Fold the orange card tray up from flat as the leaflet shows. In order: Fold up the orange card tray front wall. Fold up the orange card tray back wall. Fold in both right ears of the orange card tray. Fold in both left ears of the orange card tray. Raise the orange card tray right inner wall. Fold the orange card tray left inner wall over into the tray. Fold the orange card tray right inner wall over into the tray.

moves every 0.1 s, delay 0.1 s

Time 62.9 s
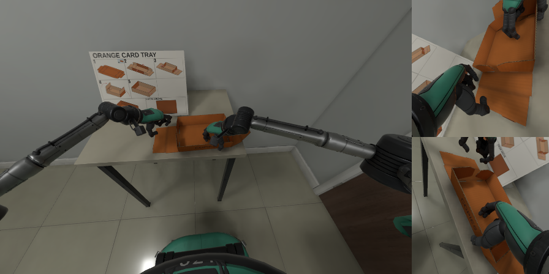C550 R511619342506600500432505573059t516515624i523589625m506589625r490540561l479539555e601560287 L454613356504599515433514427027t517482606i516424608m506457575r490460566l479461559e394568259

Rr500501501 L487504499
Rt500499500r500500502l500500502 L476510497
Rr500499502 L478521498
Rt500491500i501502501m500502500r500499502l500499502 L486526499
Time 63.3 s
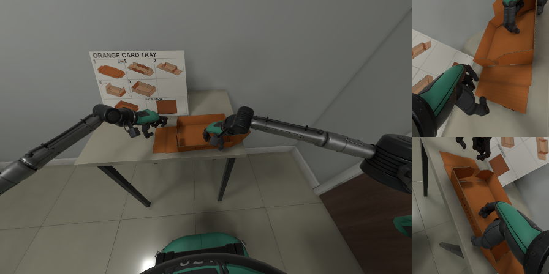C550 R511619342507600499432505573059t515514624i523589625m506588625r490541562l479540556e601560287 L447616355504599515433514427027t516482606i516424608m506457575r490460566l479461559e393568257

Rt500490500 L494518500
Rr500500502l500500502
Rt500495500r500500502l500500502 L500501501
Rt500497500i501501501m500502501
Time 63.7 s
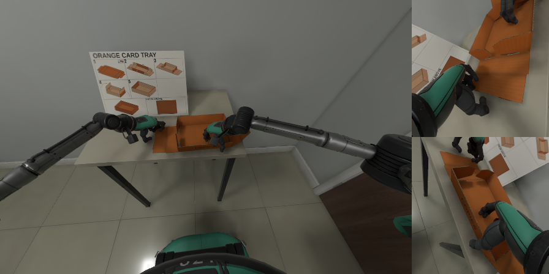C550 R511619342506600499432505573071t515504624i523591625m506590625r490540564l478539558e601560288 L445622355504599515433514427027t516482606i516424608m506457575r490460566l479461559e392570255

Rr500500502
Rl501500501
Rm500501500 L501500501
Ri502502500 L502499501
L501502502
Rm500502500 L500509502
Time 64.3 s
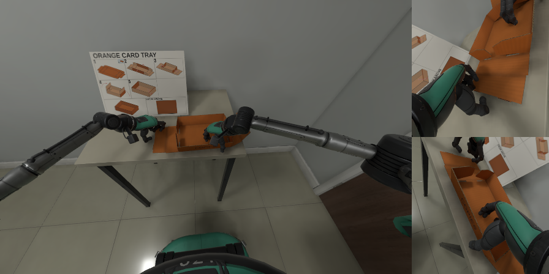C550 R512619342506600499432505573073t515502624i523590625m507591625r490540566l479539560e601560287 L446621355504599515433514427027t516482606i516424608m506457575r490460566l479461559e392570255

L500511501
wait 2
Rm499501500
hold
Ri502502500 L503503502t501501500
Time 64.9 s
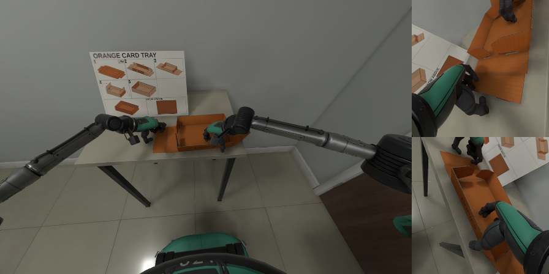C550 R512619342506600499432505573073t515502624i523591625m507591625r490540566l479539560e601560288 L445623355504599515434514427027t515482606i516424608m506457575r490460566l479461559e393570256

L509502503e502499504
Ri503502501 L511502503
L510502502
L508500501
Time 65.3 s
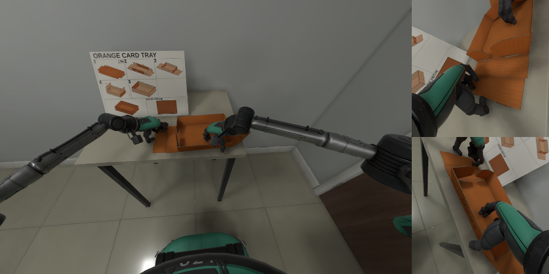C550 R512619342506600499432505573073t515502624i523591625m506591625r490540566l479539560e601560288 L448623356504599515433514427028t516483606i516424608m506457575r490460566l479461559e394570257

Ri503503500m501500500 L507497502t503500500
Ri503504500 L507493502t504499500
L508488502t505498499
Ri503505499m500499500 L510485502
